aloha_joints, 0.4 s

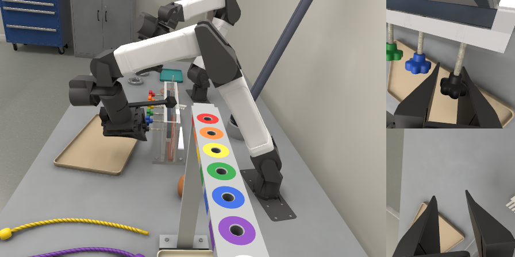R joints 18 -22 129 50 99 -94, 339 -286 126, 44 -3 -90, -85 -34 -40, 42. L joints 22 33 79 74 61 6, 348 91 72, -27 -41 -87, 18 87 -46, 31. Camera 471 832 510, -29 -83 -48, -96 28 11
[0.384, 0.585, 1.382, 1.291, 1.068, 0.101, 0.41, 0.307, -0.392, 2.244, 0.865, 1.735, -1.638, 0.56]

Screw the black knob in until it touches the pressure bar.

[0.361, 0.583, 1.318, 1.386, 1.095, 0.069, 0.42, 0.307, -0.392, 2.244, 0.865, 1.735, -1.638, 0.56]
